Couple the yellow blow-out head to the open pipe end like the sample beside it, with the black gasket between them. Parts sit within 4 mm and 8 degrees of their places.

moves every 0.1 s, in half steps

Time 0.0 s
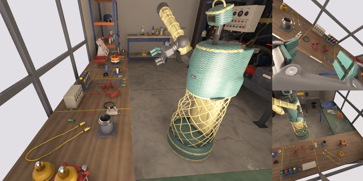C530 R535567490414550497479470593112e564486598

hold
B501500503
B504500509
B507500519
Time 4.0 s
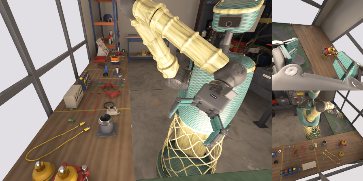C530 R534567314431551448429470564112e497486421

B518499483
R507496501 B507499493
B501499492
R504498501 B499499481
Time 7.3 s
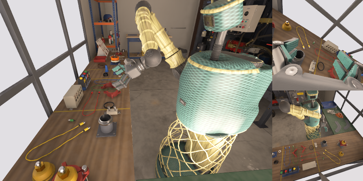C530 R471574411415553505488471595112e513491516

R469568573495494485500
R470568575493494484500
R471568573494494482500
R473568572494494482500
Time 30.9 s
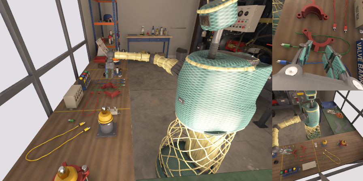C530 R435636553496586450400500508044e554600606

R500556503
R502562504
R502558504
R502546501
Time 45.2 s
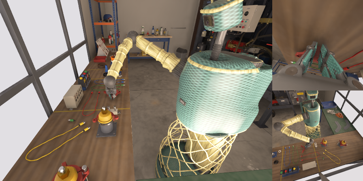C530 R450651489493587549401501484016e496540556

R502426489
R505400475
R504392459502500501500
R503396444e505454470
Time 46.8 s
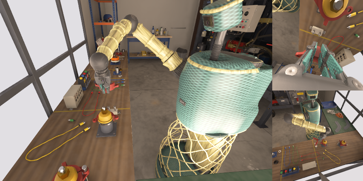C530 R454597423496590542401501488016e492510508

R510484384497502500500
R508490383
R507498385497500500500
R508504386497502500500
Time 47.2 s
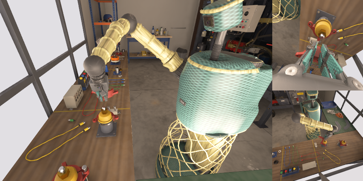C530 R456596399497592540401501490016e489509487

R510512387497502500500
R510522387499502502500
R508538393499502502500
R507554403497502500500
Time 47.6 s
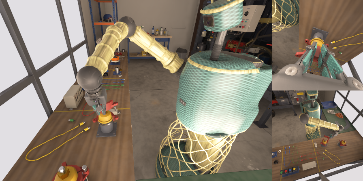C530 R458601375497592538400501491016e486514465

R505576430
R503592460
R501596496
R498586517
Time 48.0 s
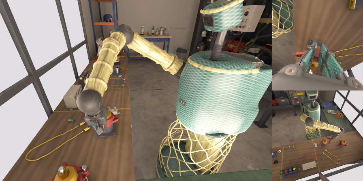C530 R458620365498593537400501492016e482523455

R498560527
R499534520
R501512508
R502502501502500501500
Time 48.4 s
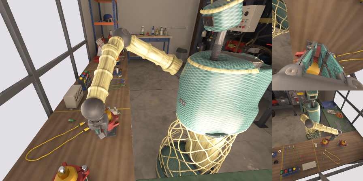C530 R458629370498593536400501492016e479527457

hold
hold
hold
R500496500503500500500
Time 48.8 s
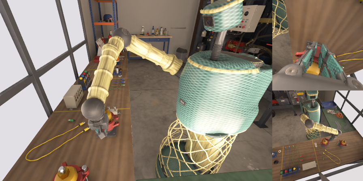C530 R458629370497593536400500492016e479527457

R499496502
R498496506503502503500
R495496509
R495496509503502503500
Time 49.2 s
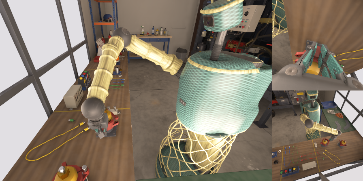C530 R457629371497593537400499493016e479527457

R495498509
R497498510502500501500
R501496511502500501500
R502494513
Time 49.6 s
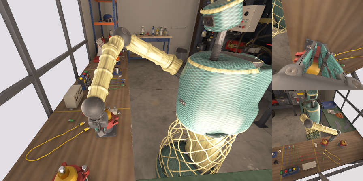C530 R456630373496593537400498493016e479526459

R502494510
R500500506507500501500
R500504503511500502500
R500506500513500500500
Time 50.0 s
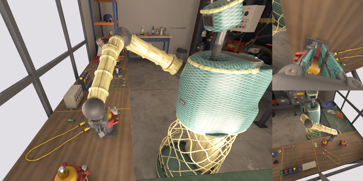C530 R456631375495591541400498493016e480526458

R502506501513500500500
R500504506511500499500
R500504506511500499500
R500502506511500499500
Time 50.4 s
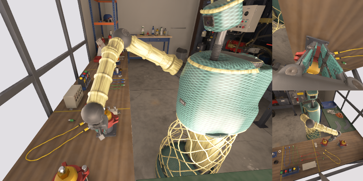C530 R456633376496588548400500493016e480528454

R500502506510500498500
R501502508508500499500
R501500511507500501500
R501498511
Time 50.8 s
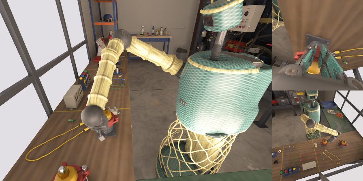C530 R456634378497586551400500493016e480528452

R501496508
R500496506
hold
hold
R500500500500500500516
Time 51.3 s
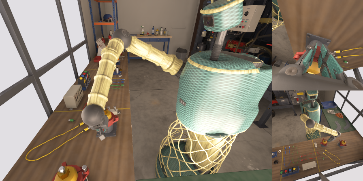C530 R456634379497586551400500493016e480528453

hold
hold
hold
hold
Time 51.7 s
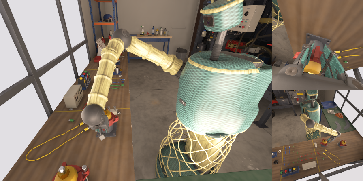C530 R456634379497586551400500493032e480528454

hold
R501484496
R502464491
R503432484499504502500
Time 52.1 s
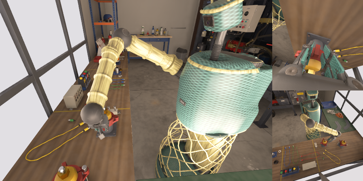C530 R456630378497586551400500493032e481527454

R505408485496510505517
R509398502488522511500
R512404526480536517500
R514426554475546520500
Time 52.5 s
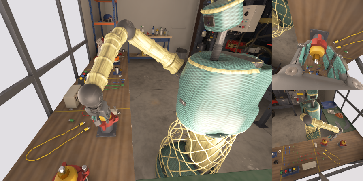C530 R457610379498590544401493510049e486515462

R514450573470550522500
R515476584470552522500
R514492588472552523500
R512504590473552522500
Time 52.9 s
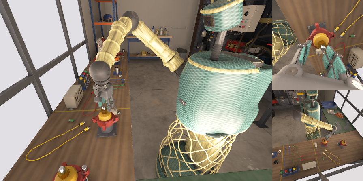C530 R460604396494597525414482548049e493504489

R512512590472552521500
R511522589470552522500
R508528586472552523500
R506534585472552523500
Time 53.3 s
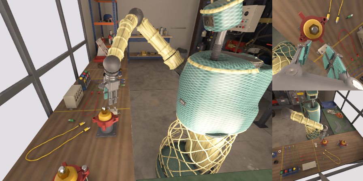C530 R463608415484598508443484581049e502500515

R505538583472550523500
R502546584473550522500
R499554581477546520500
R495560570484534515500
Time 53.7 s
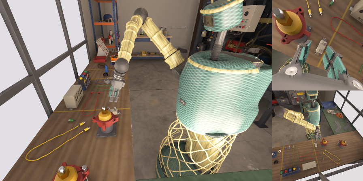C530 R463618433468595497478495597049e511500532

R493560554489520509500
R493548536
R493530520
R496514507
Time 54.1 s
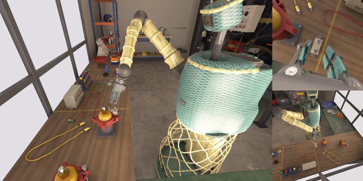C530 R462629442464593495487500599049e511504537

R500504500
hold
R500500500500502500500
hold
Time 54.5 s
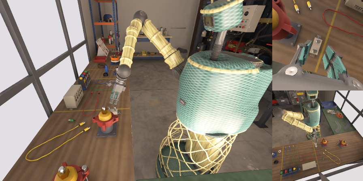C530 R462629442464593496487500599049e510504537

hold
R500510497500500500488
R498524496
R494538495
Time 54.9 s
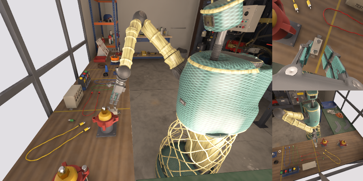C530 R461632442464593496488500599036e508505536

R490544494500498500500
R490540497
R493530499
R496518499
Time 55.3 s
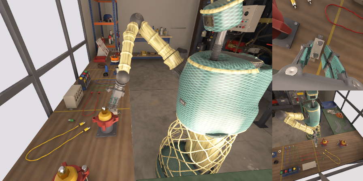C530 R459640441465593496487500599037e503508532

R496512499
hold
hold
R501498498500500500472
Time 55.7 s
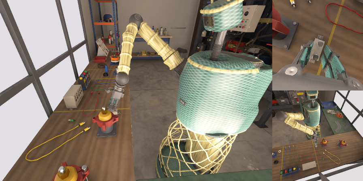C530 R459642441464593496487500599037e502509532

hold
hold
hold
hold
hold
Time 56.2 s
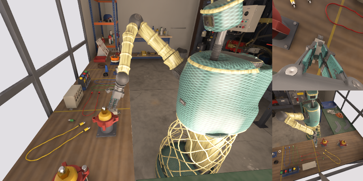C530 R459642441465593496487500599017e502509531

R500488500
R500474500
R501462498
R501454496
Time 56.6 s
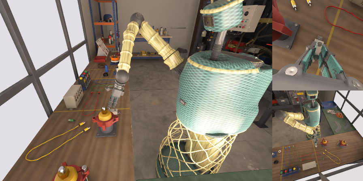C530 R459637441464593495487500599017e505507533

R492438482500498500500
R482426466502492501500
R472420444502486501500
R463424429500482500500
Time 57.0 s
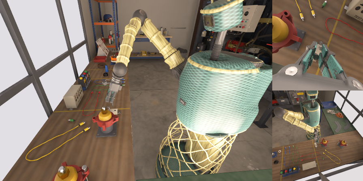C530 R455622434464593494481499598017e509502532

R457430421500478500500
R456436420500478500500
R455442414499478502500
R454450410499478502500
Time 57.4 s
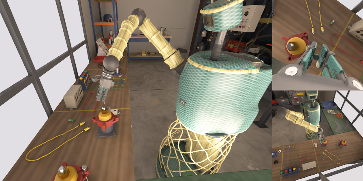C530 R446608417466593489466499594017e505501523

R452470409500480500500
R452492414500482500500
R464524435499486502500
R477546456
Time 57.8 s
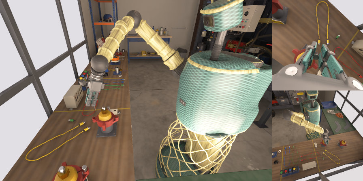C530 R436606399468594485454499589017e497505510

R490548481499496502500
R498538496
R502520501
hold
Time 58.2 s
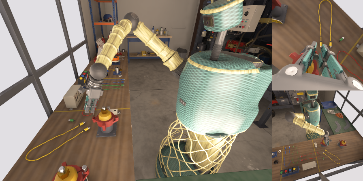C530 R435614397468593484452499588017e493507506

hold
hold
R500502500
R500504500
R500506500
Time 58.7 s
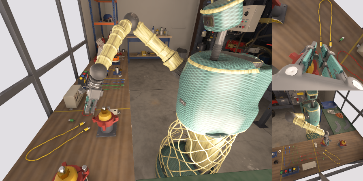C530 R434615397468593484452499588017e493508506

R500506500
R500508500
R501508498
R501510498497500500500
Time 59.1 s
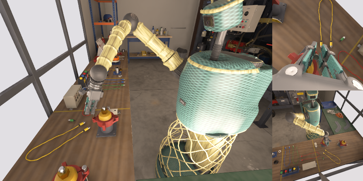C530 R435617397468593484452499588017e492508506

R500510500
R500510500500500500500
R501510498
R501510498
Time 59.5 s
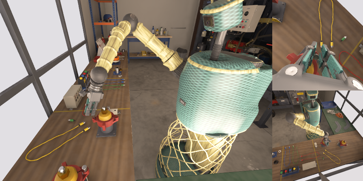C530 R434619397468593483452499588017e492509505

R500510500
R500510500
R500510500
R501510498
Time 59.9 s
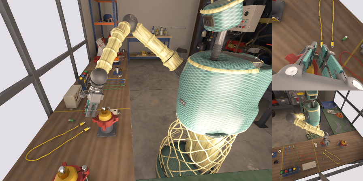C530 R434621397468593483452499588017e491510505

R501510498
R500510500
R500510500
R500510500
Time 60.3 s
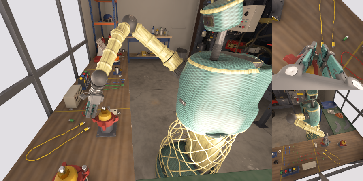C530 R434624397468593483452499588017e490510504

R503510500
R502510501
R500510500
R501510498
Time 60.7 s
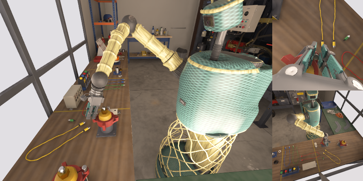C530 R434626397468593483452500588017e489511503

R501510498
hold
hold
R500500500
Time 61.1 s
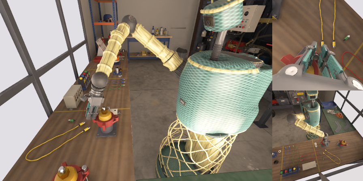C530 R434626397468593484452499588017e489511503

hold
hold
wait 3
R501500498500500500511
hold
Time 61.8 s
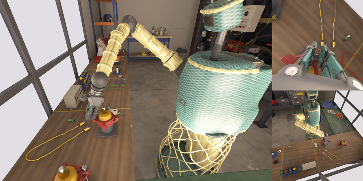C530 R434626397468593483452499588018e489511503

hold
R500500500
hold
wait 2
R503482500
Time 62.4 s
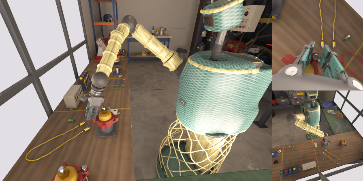C530 R434626397468593483452499588029e489511503

R506462502500500500520
R513432509
R520412517499502502500
R529408533498502506500
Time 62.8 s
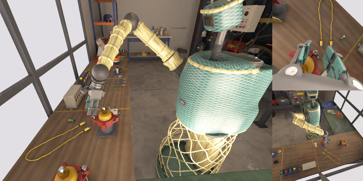C530 R437613399467593483453500588049e495506509

R541420551496502507500
R551448570496502507500
R555480584496502507500
R554512591496502507500
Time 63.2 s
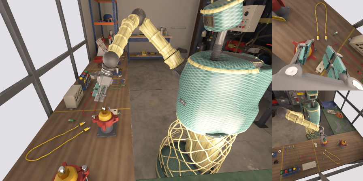C530 R447602413461590480454500589049e507501527

R549532590496502507500
R543552585496502507500
R539564581496502507500
R532574573496502507500
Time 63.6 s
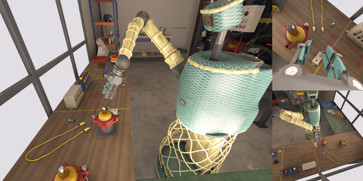C530 R457611431456587478455500589049e515505545

R525582566496502507500
R514584554498500506500
R504580541500500503500
R499560526
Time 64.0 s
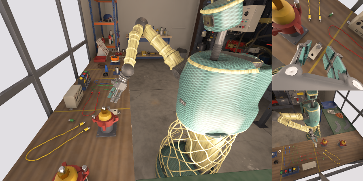C530 R460629443452584476455500589049e513517556

R497536513
R499516504
hold
hold
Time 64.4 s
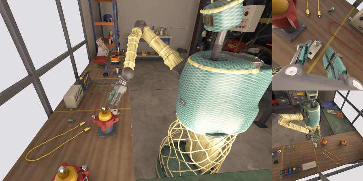C530 R460634445452584476456500590049e511520557

hold
R495510496499500502488
R491522492
R485534490
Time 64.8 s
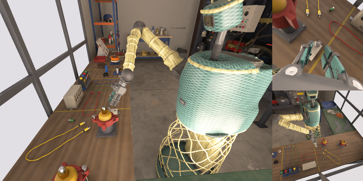C530 R458637444451584476456500590036e509522556

R482538490
R487536491
R491528492
R494518495
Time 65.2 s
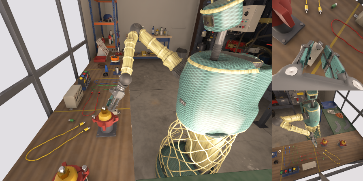C530 R455644443451584476456500590037e503526553

R495510496
R498504499
R500500500
R500500500500500500472
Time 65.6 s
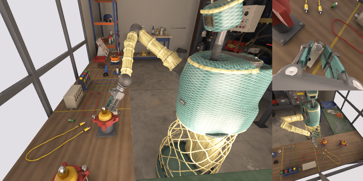C530 R455645442451584476456500590037e502527552

hold
hold
hold
hold
hold
